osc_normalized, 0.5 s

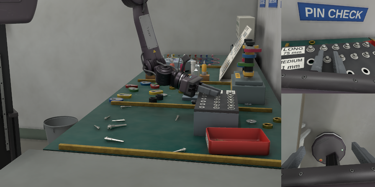R 404 -215 1004, 0 0 -100, -41 -91 0, 110. L 407 673 1011, 84 49 -23, 51 -86 0, 21. Base. Camera 1348 -226 1311, -83 51 -23, 53 85 -1

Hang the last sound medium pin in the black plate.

[-0.001, -0.002, 0.000, 0.000, 0.000, 0.000, -1.00, -0.039, -0.448, 0.068, -0.238, 0.289, 0.021, 0.45, 0.000, 0.000, 0.000]
